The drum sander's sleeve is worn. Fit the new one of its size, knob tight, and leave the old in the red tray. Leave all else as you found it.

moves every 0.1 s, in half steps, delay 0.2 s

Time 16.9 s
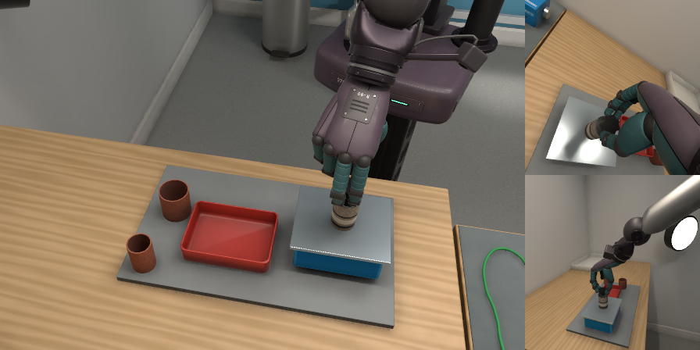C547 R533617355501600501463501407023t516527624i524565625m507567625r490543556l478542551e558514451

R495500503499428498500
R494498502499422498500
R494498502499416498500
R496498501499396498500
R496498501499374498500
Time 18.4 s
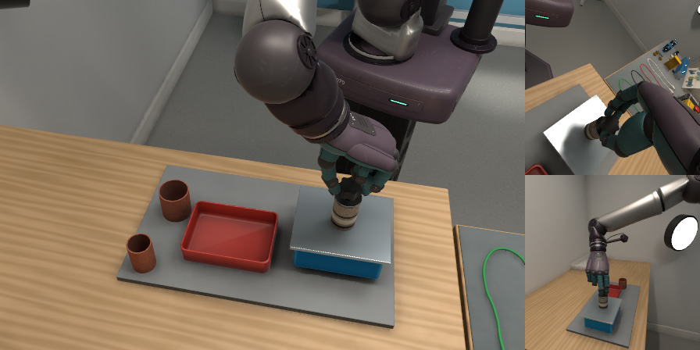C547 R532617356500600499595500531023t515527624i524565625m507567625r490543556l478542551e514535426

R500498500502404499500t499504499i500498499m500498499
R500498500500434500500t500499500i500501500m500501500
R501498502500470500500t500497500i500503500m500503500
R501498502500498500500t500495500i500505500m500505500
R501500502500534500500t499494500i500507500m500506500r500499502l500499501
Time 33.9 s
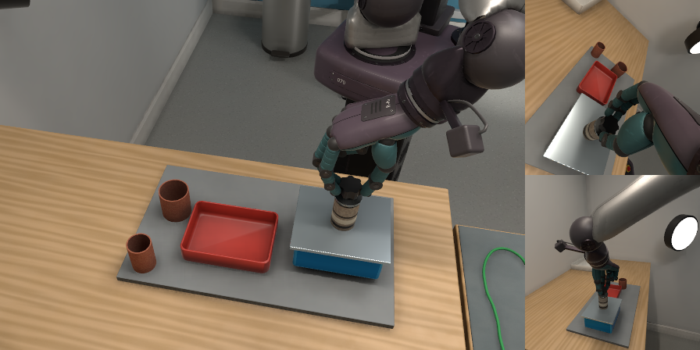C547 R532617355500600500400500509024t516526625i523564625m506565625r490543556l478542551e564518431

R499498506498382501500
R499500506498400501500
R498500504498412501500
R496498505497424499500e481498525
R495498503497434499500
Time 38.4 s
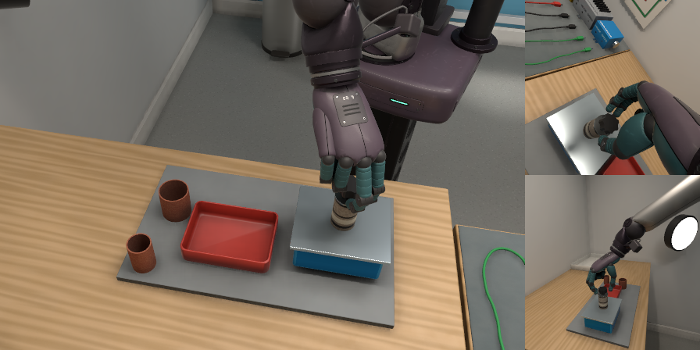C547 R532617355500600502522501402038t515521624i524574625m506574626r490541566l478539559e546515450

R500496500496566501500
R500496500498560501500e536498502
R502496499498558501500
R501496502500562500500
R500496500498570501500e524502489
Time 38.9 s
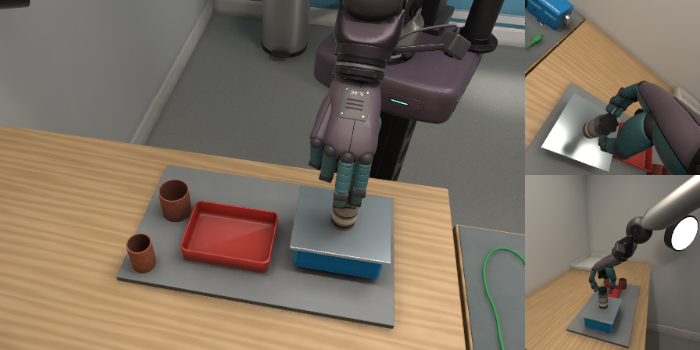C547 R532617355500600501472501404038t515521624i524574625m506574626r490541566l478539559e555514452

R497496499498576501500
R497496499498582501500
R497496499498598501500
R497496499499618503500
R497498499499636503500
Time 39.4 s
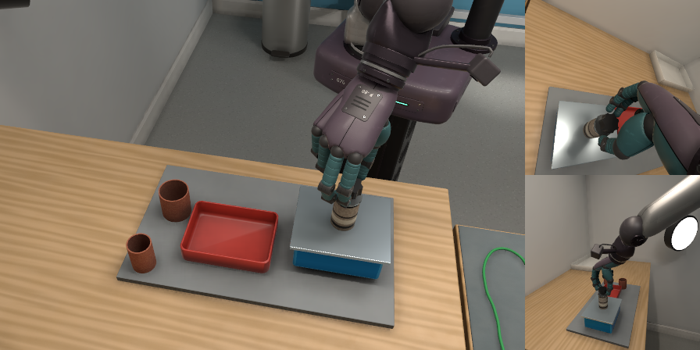C547 R532617355501600501434501425038t515521624i524574625m506574626r490541566l478539559e560514450

R500498500499648503500e531526386
R501500502499652503500
R502500503501654502500
R502500503502654499500
R502500503502654499500
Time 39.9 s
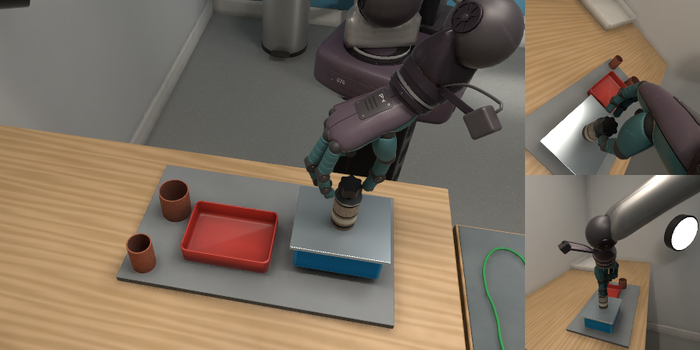C547 R531616355500600499400500501038t515521624i524574625m506574626r490541566l478539559e563518433

R502502503502654499500
R504502502502652499500t500503500i500499500m500497500
R504502502501642497500t500511500i500489501m500489500
R503500501501626497500t500505499i500499500m500498499
R501500502499598496500t501509498i499496499m500496498r500500498l501500498
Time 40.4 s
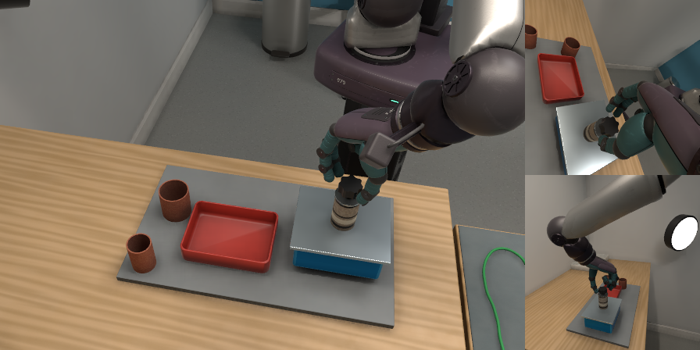C547 R531616355498600499448500585037t515521624i524573625m506573626r490541566l478539559e566528412

R499500503499570496500t502513496i499497498m500497497r500500497
R499500503499542496500l501501497
Rt502512497i500496499m500495499r500500497
Rt502512497m500495499r500500497l501500498
Rl500500498
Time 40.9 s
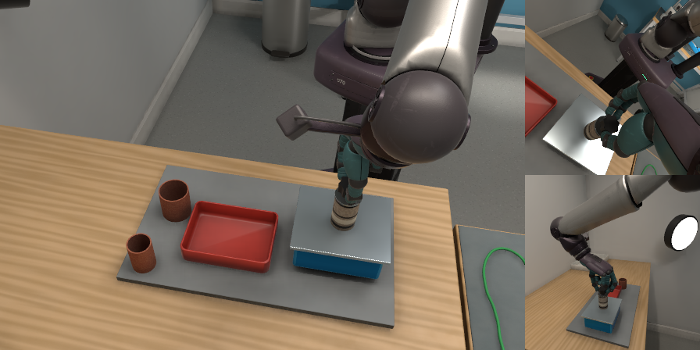C547 R532616355499600500509500600025t514527624i523567624m506568624r490541563l479540557e562533404

Rt503513497m500495499r500500497l500500498
Ri499497500l500500498
Rr500501497l500501498
R499500503499494498500l500501498
R499500503499486498500r500501498l500501498
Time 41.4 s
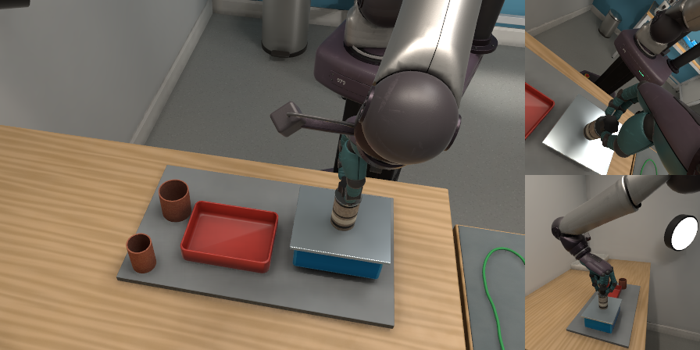C547 R532616355499600501512500599024t514527624i523566625m507567625r490541559l479540553e562533403

R499500503499464498500
R499500503499438498500r499501499l500501499
R498500504499406498500
R498500504499378498500
R498500504502360499500
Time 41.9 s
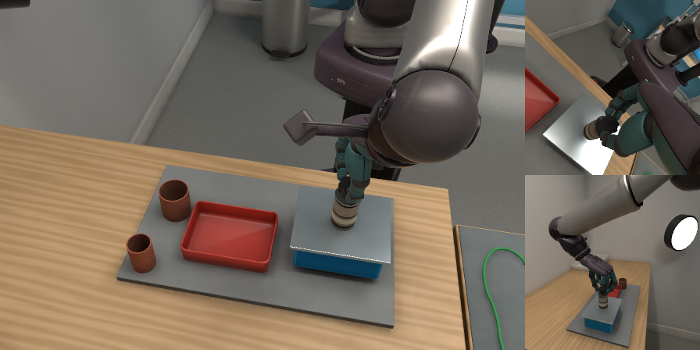C547 R532616355499600500493500600024t516527624i523567625m506567625r490542557l478542551e563533404

R498500504502350499500
R498500504500346500500
R498498504500344500500
R498498504500344500500t500513497i500497499r500501499
R499500503501344502500
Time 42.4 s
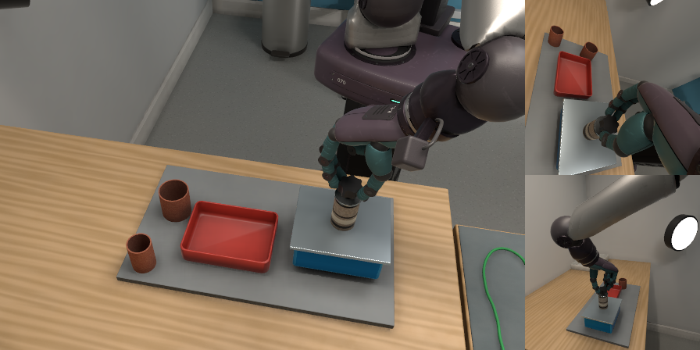C547 R532616355500600499417500555024t516527624i523566625m506566624r490542556l478542551e567524418

R499500503500344500500
R499500503500344500500t499514496m500497499
R499500503498360501500t499515496
R499500503498382501500
R498500504498404501500t498514496
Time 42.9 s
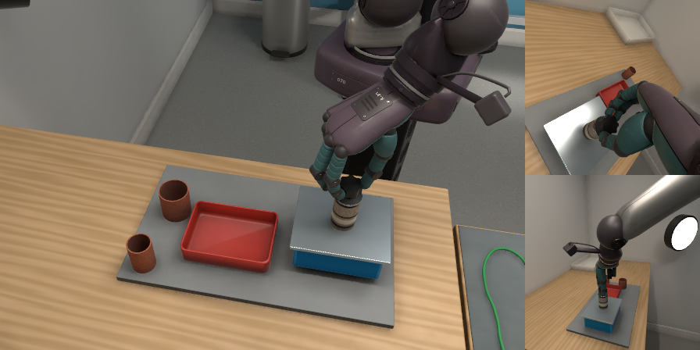C547 R532616355501600501409501458024t516526624i523566625m506565624r490543556l478542551e563516440

R498500504497416499500
R497500502497426499500e481498525
R497500502497432499500
R496500501497436499500
R496500501497438499500e472500505
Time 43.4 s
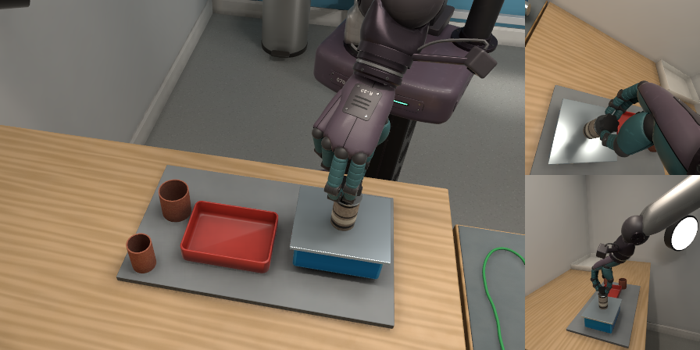C547 R532616355500600501451501413024t515528624i523567625m506567625r490543556l478542551e560514451

R496500501497440499500
R496500501499436498500
R496500501499426498500t498511497m500495498e445506491
R497498499499418498500
R497498499498412497500
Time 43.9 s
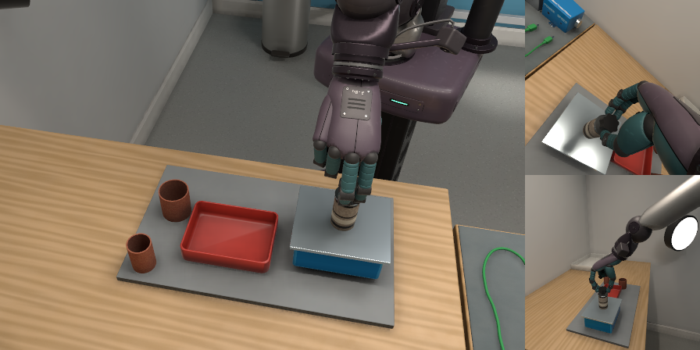C547 R532616356500600501490501401024t516528624i523567625m506567625r490543556l478542551e555514452

R497498499498406497500
R497498499498406497500
R497494499498422497500
R497490499498444497500
R497490499498468497500
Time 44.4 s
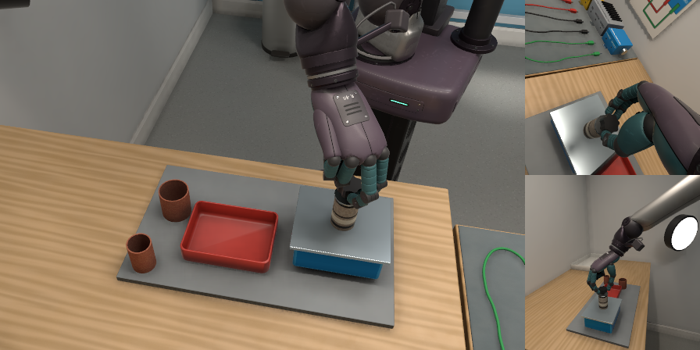C547 R532616355499600501546501411024t514528623i523567625m506568624r490543556l478542551e542516449

R498492501499484498500
hold
hold
Rt502510498i500495499m500493498
hold
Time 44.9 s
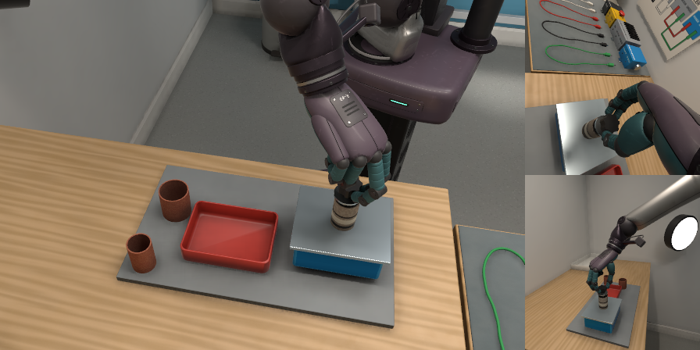C547 R532615355500600501563500422024t513529623i523567625m506568625r490543556l478542551e535518446

hold
Rt502512497i499495499m499493498
R501498502
R503498501
hold
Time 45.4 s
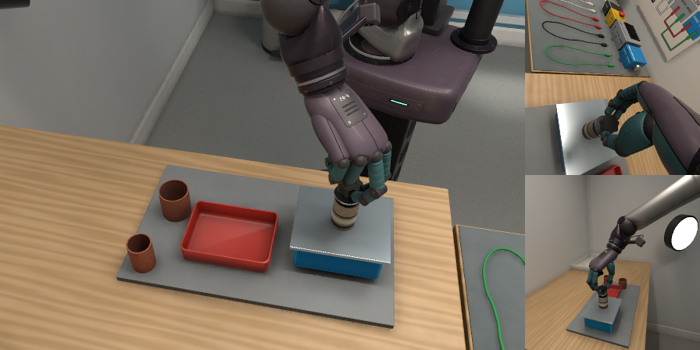C547 R532615355500600501563500422024t514528624i524567625m506568625r490543556l478542551e535519446

hold
hold
hold
R497484507498504501500
R494472512498510501500
R482468527498522501500
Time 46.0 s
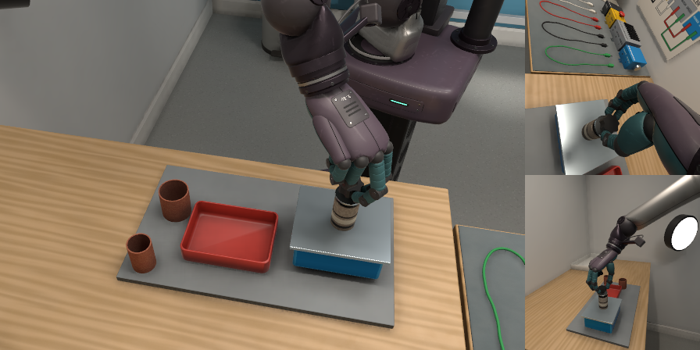C547 R532615355500600501563500422024t514528624i524567625m506567625r490543556l478542551e535519446

R471478542500534500500
R458500558500542500500
R452522567500546500500
R450540571500548500500
R450550571500550500500
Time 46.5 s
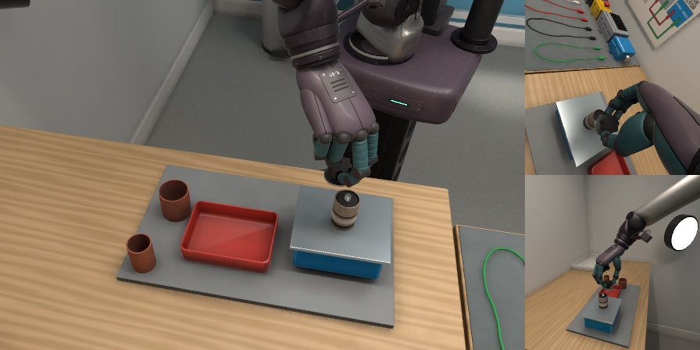C547 R528612361500600500548500412024t514528624i524567625m506567625r490543556l478542551e543516451

R450558569500550500500
R453564566498550501500
R456570562498550501500
R459574557498550501500
R461578553500550500500
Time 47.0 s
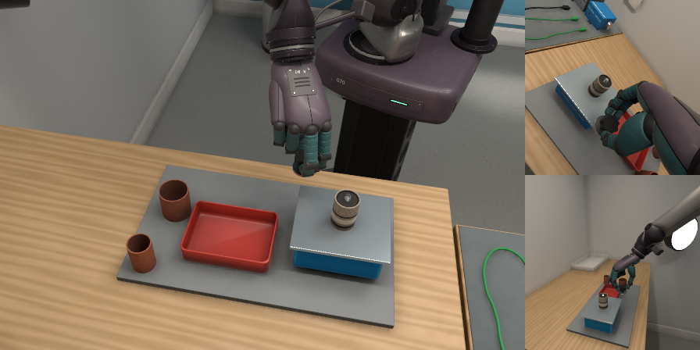C547 R518622374500600499517499401024t514528624i524567625m506567625r490543556l478542551e550515455

R465582548501548502500
R473580538501540502500e423514505
R480574528501532502500e400522518
R491558518501520502500e406524519
R497544514t502510498m500494499e430520512
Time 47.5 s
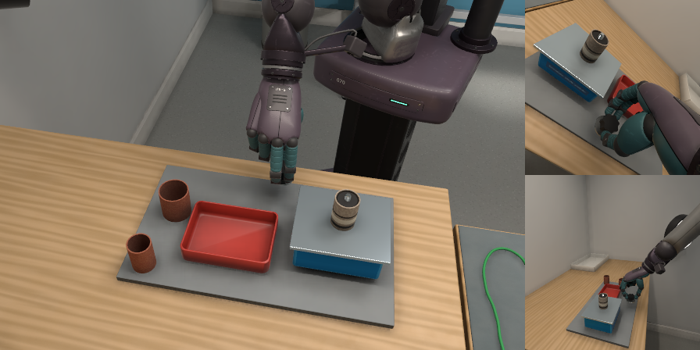C547 R511637382500600499486499401024t514528624i524567625m506567625r490543556l478542551e543516455

R501526509t501504499i500498499m500498499e462512502
R501514504500502500500t500499500i500501500m500501500e482506495
R501506502t499497500i500503500m500503500e495502496
Rt499496500i500505500m500505500e499500496
hold
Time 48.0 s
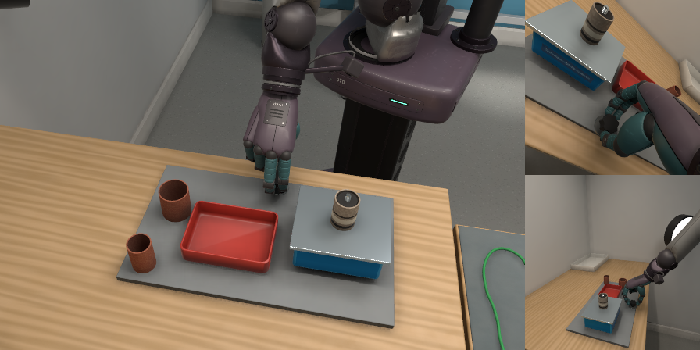C547 R511644384499600499479499402026t515527624i524568625m506568625r490543556l478542551e530519457

Rt500496500m500502500r500499502l500499501
Rm500501500r501497503l501498505
Rt501497500r500499505l500499504
Ri500501500r500499503l501498506
Rr500501505
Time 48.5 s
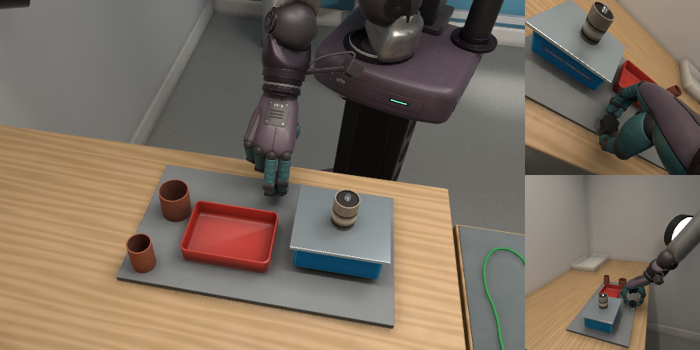C547 R511645384500600499479499402035t514522624i524572625m506572625r490541558l478540553e530519457

Rr500499505
Rl500500502
Rr500500502
Rr500500501
Rt500494500i500506500m500506500r500500501
R500490500501504497500
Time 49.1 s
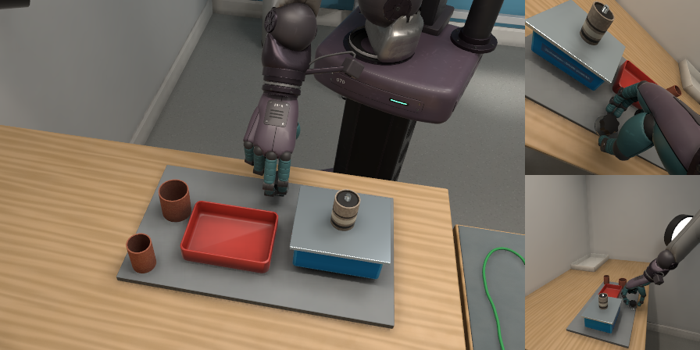C547 R511645384499600499479499402037t515520624i524573625m506573625r490540565l478539559e530519457

R502478499498510494500e503500529
R504462492498518489500e536488517
R512446482494528485500e588474490
R521432471494534480500
R532426458491540477500
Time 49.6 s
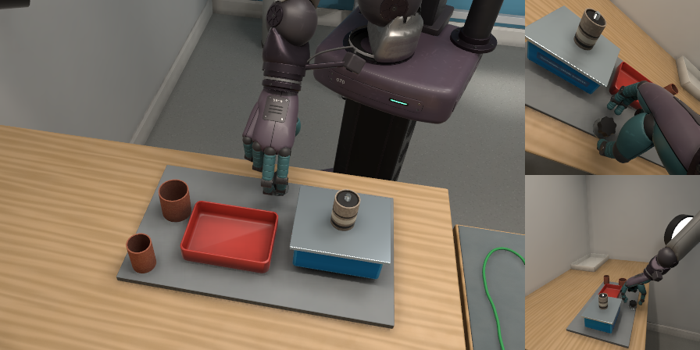C547 R511641384503600498474499403049t515515624i524579625m506579625r490540566l478539559e531519460

R540426448490544475500
R545430442487546475500
R547436438486544476500
R547446441487542477500
R545454442486538480500
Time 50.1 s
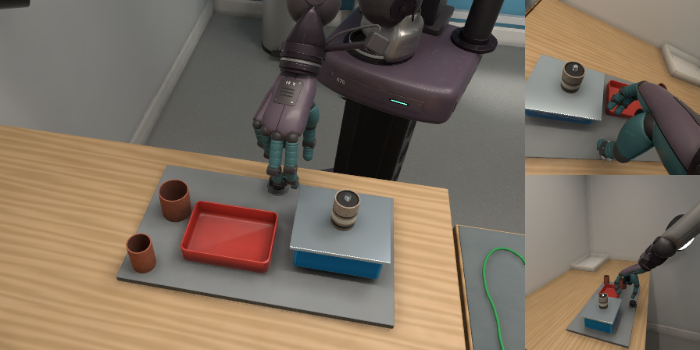C547 R518628374515598490450499414049t515515624i524579625m506579625r490540566l478539559e552514456

R540462448487534482500
R534470455488528486500
R532474461489524488500
R528478463489522491500
R528482466489522491500
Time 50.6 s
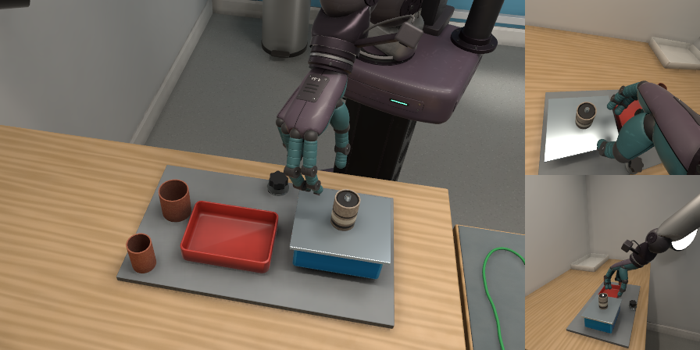C547 R526620364523595478431500427049t515515624i524579625m506579625r490540566l478539559e558514457

R526488467492520491500
R526492470493518493500
R518494478494512495500
hold
hold
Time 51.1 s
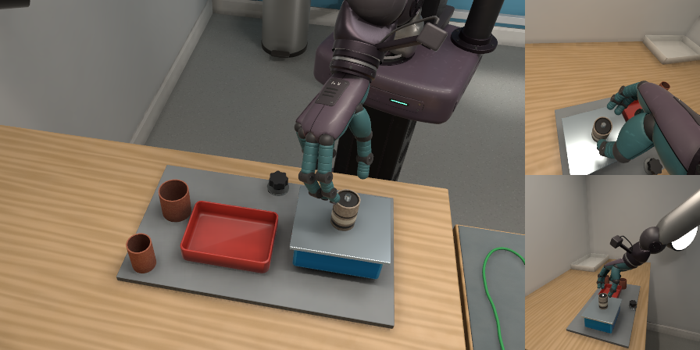C547 R531618357525592470423500437049t515515624i524579625m506579625r490540566l478539559e558514456

hold
hold
hold
R496510501500502500500
R496522501
R498530501
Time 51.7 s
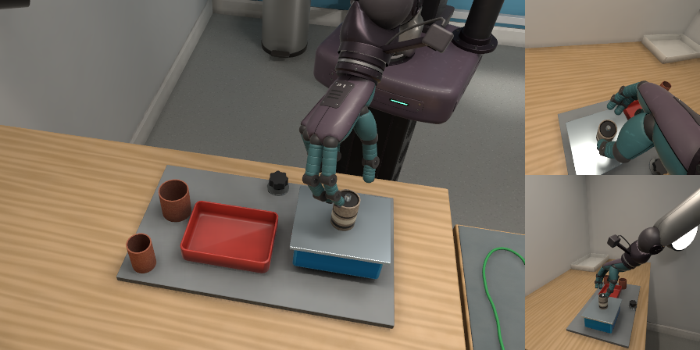C547 R532617355525591468421500438049t515515624i524579625m506579625r490540566l478539559e558514456

R498532501
R499530503t500505500i500496500m500496500
R499530503t500513500i500489500m500489500
R499526503i500489500m500489500
R501518502t500511500i500489500m500489500
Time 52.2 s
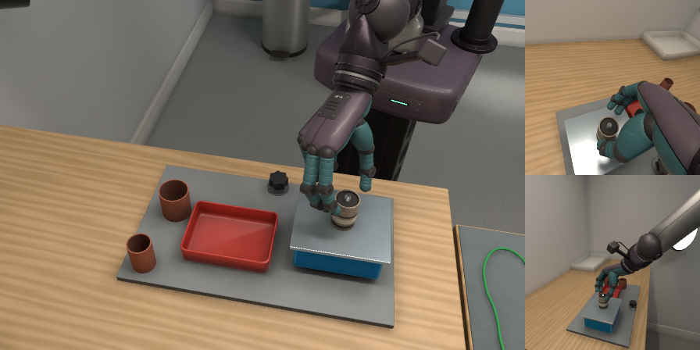C547 R532622355525591468421500439048t515515624i524578625m506578625r490540566l478539559e557514451

Rt500499500i500502500m500501500
Rt500503499i499502500m500500499r500500499l501500499
Rt501508497i499500499m500499498r500500497l501500497
Rt501509498i499497500m500497499
Rt501510498i500495499m500494499r500500497
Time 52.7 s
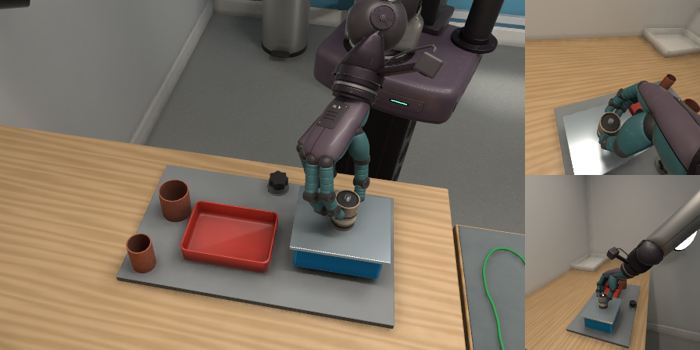C547 R532626355525591468421500439031t515524624i524570625m506570625r490540566l478539559e557515448

Rr500500497l501500498
Rl501501498
Rr500500497l500501498
Rr500500497l500500498
R498500501l500500498
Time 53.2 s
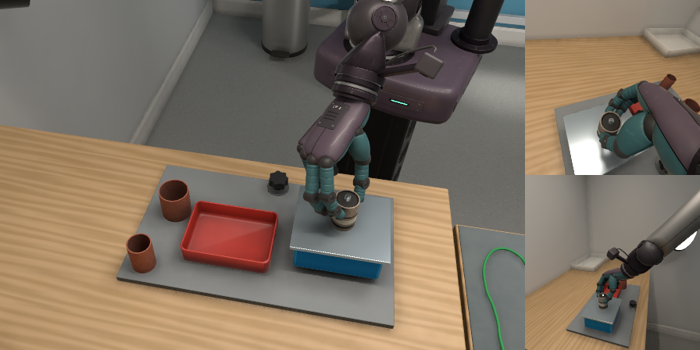C547 R532626355525591468421500439028t515525624i524569625m506569625r490540561l479540555e556515448

R497500502r500501497l500501498
hold
hold
Rt500510498r499501499l500501499
hold
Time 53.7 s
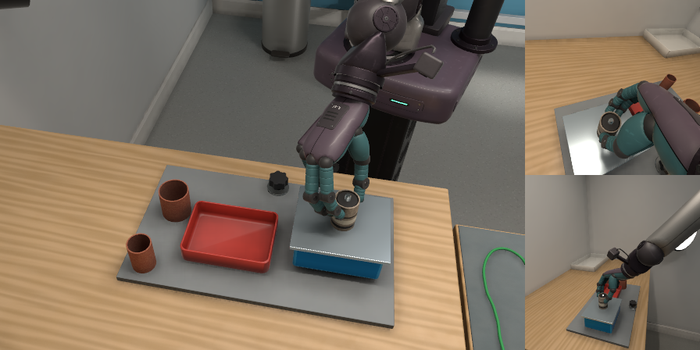C547 R532626355525591467421500439029t516525624i524568625m506568625r490541557l479541552e556515448

hold
R498492501r500502499
R498484501
R498476501
R497468499
R497462499e508496529
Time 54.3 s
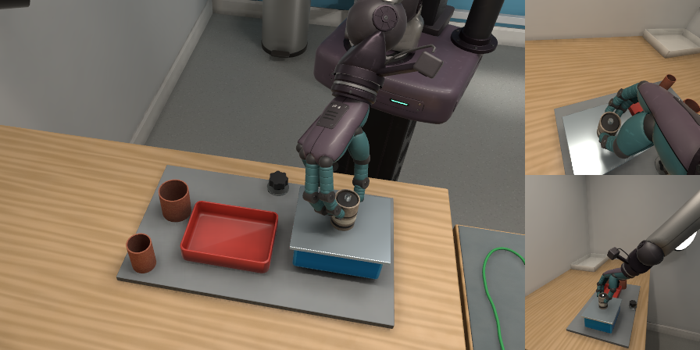C547 R532625355525591467421500439029t516525624i524568625m506568625r490543556l478542551e556514449

R497458499e508500536
R498454501
R499436503m500497499
R499426503
R487432502499502498500t500513497
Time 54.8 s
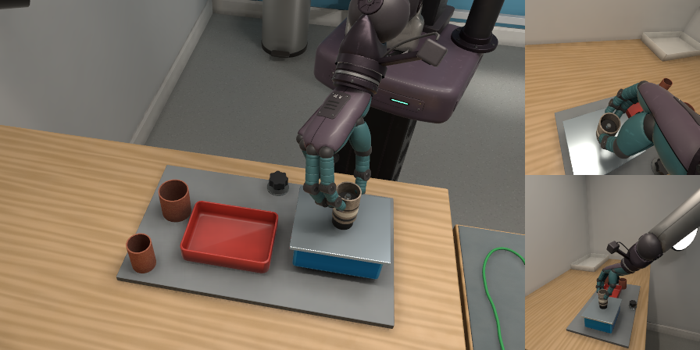C547 R531620355524591467420499440029t515523624i524567624m506567625r490543556l478542551e558514452

R471452503499508498500
R441478502499516498500t500510498m500496499
R413502504500522500500
R391526505500526500500
R380542505500526500500
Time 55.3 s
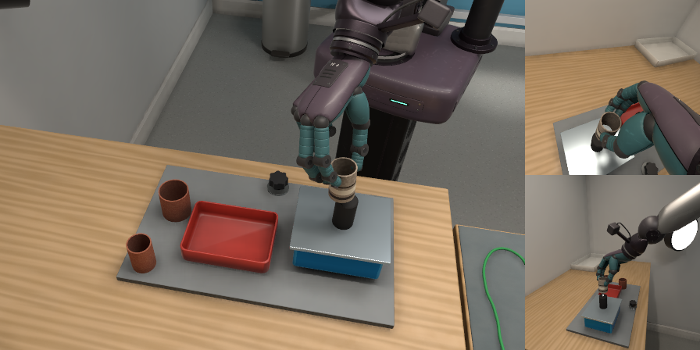C547 R528609355523591466418499442028t515525624i524569625m506569625r490543556l478542551e561514460

R377558505500528500500
R378568506500528500500
R390574506500528500500
R405576507501526502500
R430566504501524502500
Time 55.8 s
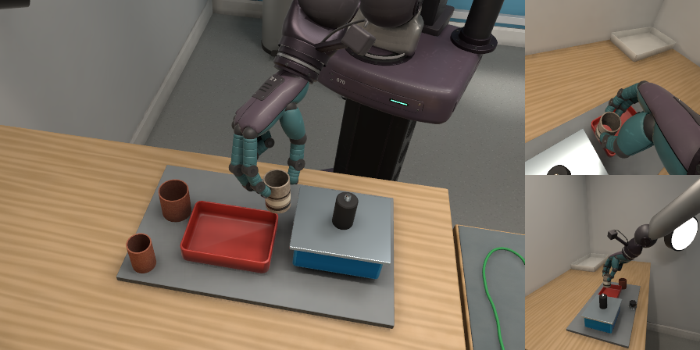C547 R506617356518591463410500457028t515525624i524569625m506569625r490543556l478542551e554515448

R455554505501518502500
R475534503499512503500
hold
hold
hold
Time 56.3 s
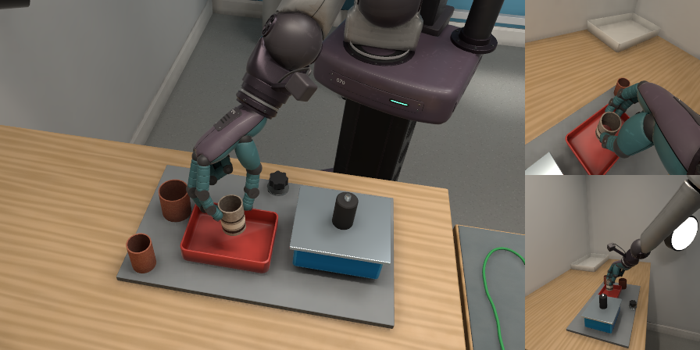C547 R492630356512591461404500471028t515525624i524569625m506569625r490543556l478542551e554519429

hold
hold
R502510503502500503500
R503518505502500506500e546518454
R506528505501500509500t502510498m500494498e561528436
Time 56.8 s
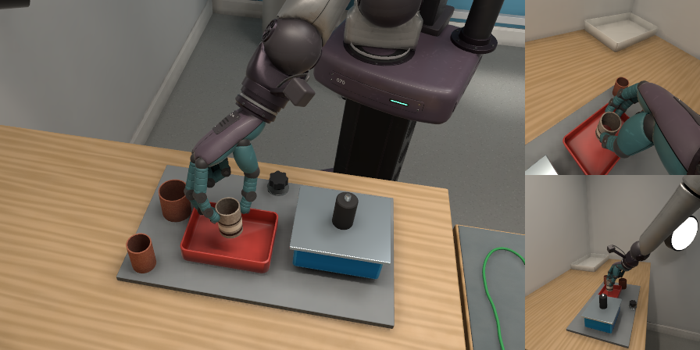C547 R492631356511591461404499472028t515525624i524569625m506569625r490543556l478542551e556520426

R508530504502500511500
R505528504
R502522503
R499518503
R499512503498500501500t500507499m500496499
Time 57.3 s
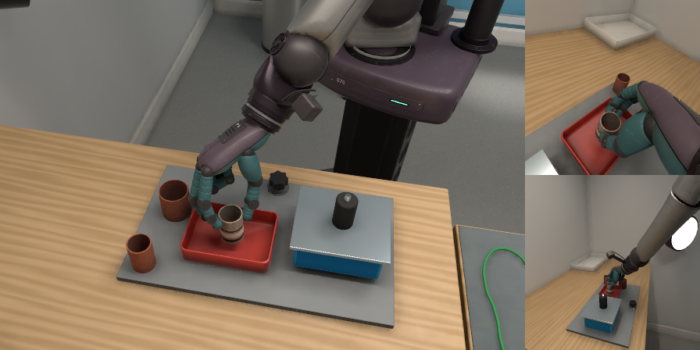C547 R493636357507592462404495471028t516525624i524569625m506568625r490543556l478542551e565525417

Rt500502500i500499500m500499500
R499504503t500499500i500501500m500501500
Rt500497500i500504500m500503500
Rm500503500
hold
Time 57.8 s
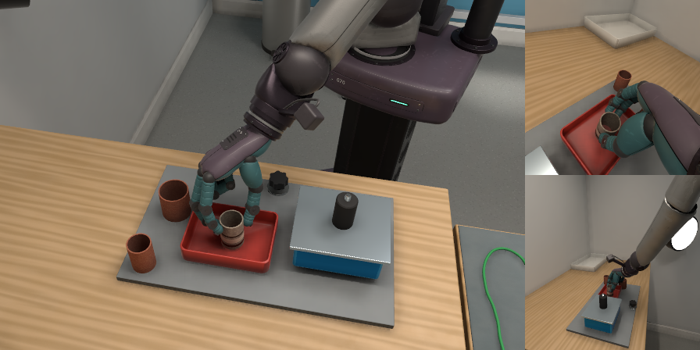C547 R493638357506592462404494472030t516524624i524569625m506569625r490543556l478542551e567527413

Rt500498500i500500501m500502500r500498503l501498502
Ri500500501r500497504l500499503
Rr500498507l501498506
Ri500501500m500501500r500500504l500499505
Rr500500503l500500503
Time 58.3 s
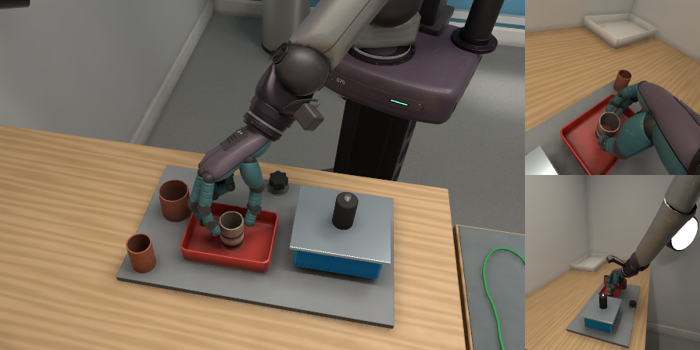C547 R493639357506592462404494472037t515521624i524573625m506573625r490541558l479540553e567527412

Rr500500502l500500502
Rr500500502
Rr500500502
Rr500500502l500500501
R499496503t500495500i500505500m500505500
R497480502500502500500
R490464500499506498500l501499501
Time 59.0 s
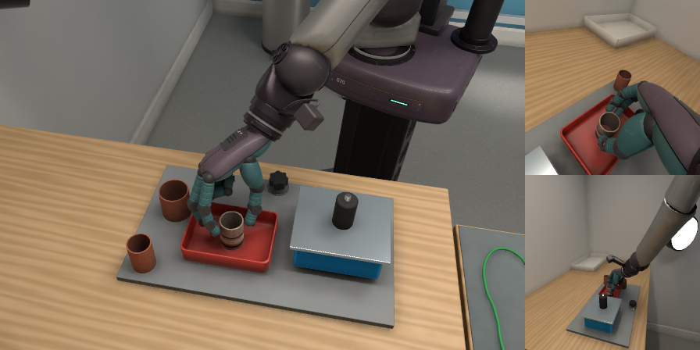C547 R493639357506592462404494472038t515520624i524574626m506574625r490541565l478540559e567527412

R468446493498516497500t500498500
R444440485497524495500
R410450475497532495500
R385466467495538493500
R373488464495540493500
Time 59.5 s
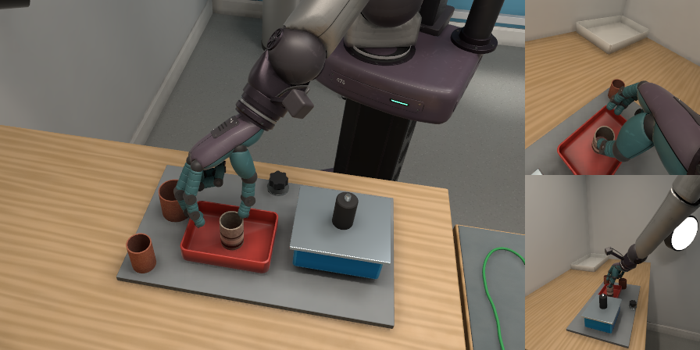C547 R488631355504592461402495480048t515516624i524578626m506578625r490541566l479539560e563524418

R376504464495540493500
R397516471494534495500
R425520479495528496500
R456518489
hold
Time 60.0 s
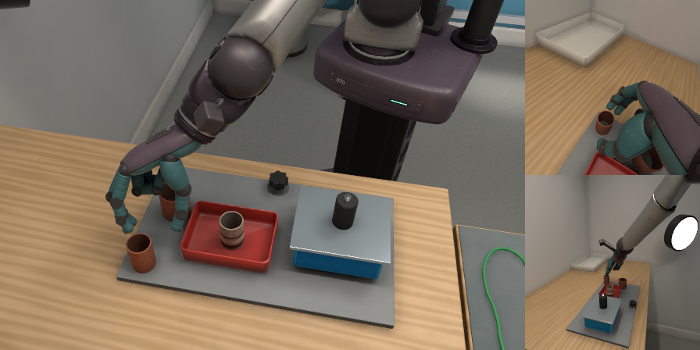C547 R465630348498591458400500504048t515516624i524578626m506579625r490541566l479539560e549527414

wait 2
R498498501
hold
R498500501
R500510500
R499520498
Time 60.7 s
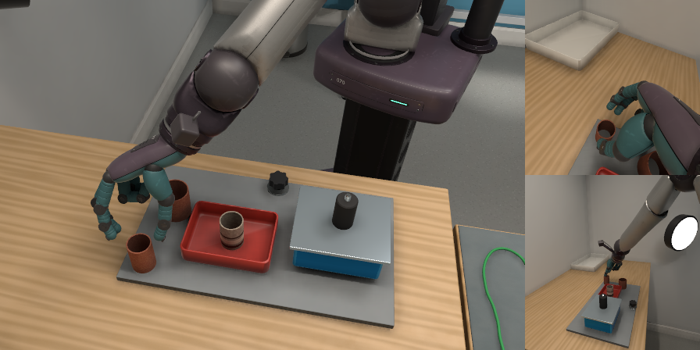C547 R461632347496590457400500510048t515516624i524578626m506579625r490541566l479539560e546530409

R501532497
R501538497t500506500i500494500m500494500
R500536500t500512500i500488500m500488500
R500528500t500512500i500488500m500488500
R499518503t500511500i500492500m500489500
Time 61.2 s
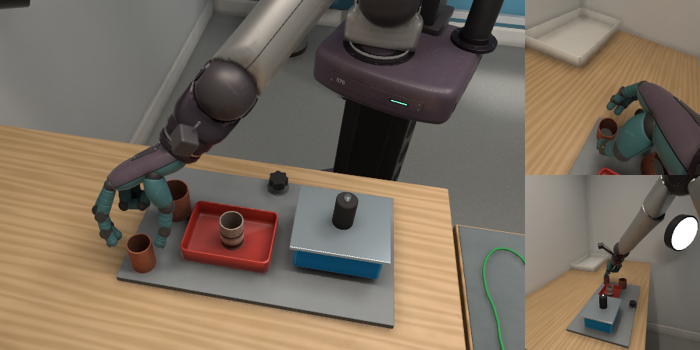C547 R461636347496590457400500510046t515516624i524577626m506578625r490541566l479539560e546533406

Rt500503499i499499499m500499499l500500499
Rt500508498i499499499m500498498r500500498l500500498
Rt500511497i499497499m500497498r500500497l501500497
hold
Rt500511498i499494499m500494499r500500497l501501497
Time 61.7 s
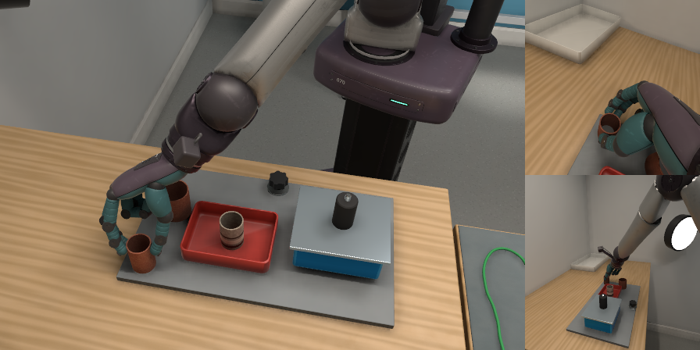C547 R461640346496590457400500510029t516524625i524568625m506569625r490541565l479539559e547535403

Rr500500497
Rt500511497l500500498
R499498503r500500497l500500498
R501484502
R507464503500498500500r500501497l500501498
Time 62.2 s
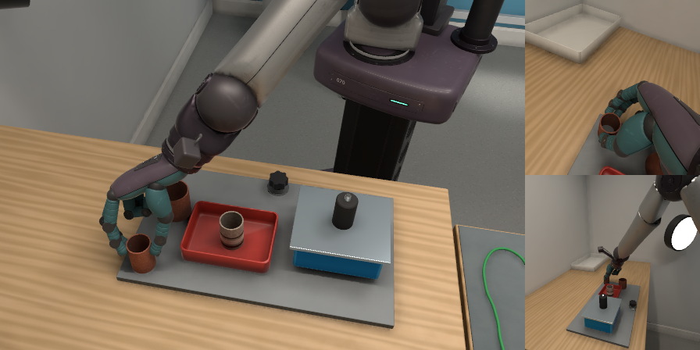C547 R461640346496590457400500510028t516525624i523567625m507568625r490540561l479539555e547535403

R522438504500490500500
R543418509500484500500
R572410513500476500500t500511498i500495499r499501498l500501498
R596410516500472500500
R615420518500470500500e537438618
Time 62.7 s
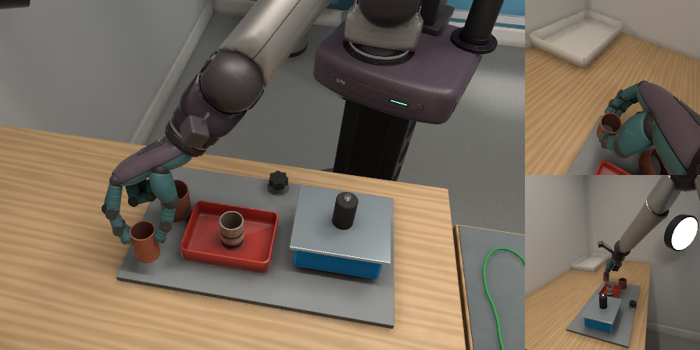C547 R465631347498590457400500505028t515525624i523567625m507569626r490541558l479540553e547530409

R625428518500470500500
R630440520500470500500
R633446520500470500500
R637454522499470498500
R640460523499470498500
